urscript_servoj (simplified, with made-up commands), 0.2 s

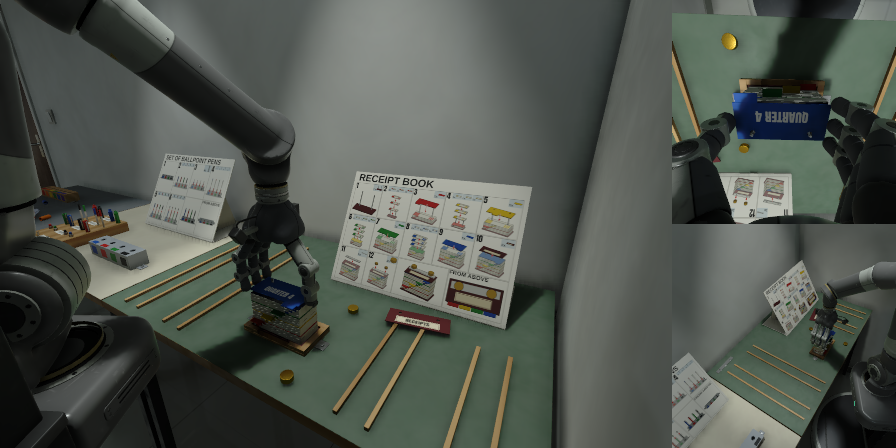R joints 64 -1 12 132 -15 58 -128, 280 -276 111, 0 1 -100, 50 87 1, 120, tips 0 -76 176, 30 67 178, 0 68 178, -30 68 178. Torso joints 624. Base. Camera -286 -436 449, 93 7 -35, 7 -100 -3
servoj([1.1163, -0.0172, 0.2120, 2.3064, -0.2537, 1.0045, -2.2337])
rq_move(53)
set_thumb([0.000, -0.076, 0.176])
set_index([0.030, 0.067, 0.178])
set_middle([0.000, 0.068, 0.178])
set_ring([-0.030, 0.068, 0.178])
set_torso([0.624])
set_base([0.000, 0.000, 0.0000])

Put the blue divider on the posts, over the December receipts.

servoj([1.1151, -0.0089, 0.2112, 2.3121, -0.2506, 0.9882, -2.2271])
rq_move(78)
set_thumb([0.000, -0.069, 0.178])
set_index([0.030, 0.063, 0.178])
set_middle([0.000, 0.065, 0.178])
set_ring([-0.030, 0.066, 0.178])
set_base([0.000, 0.000, -0.0001])
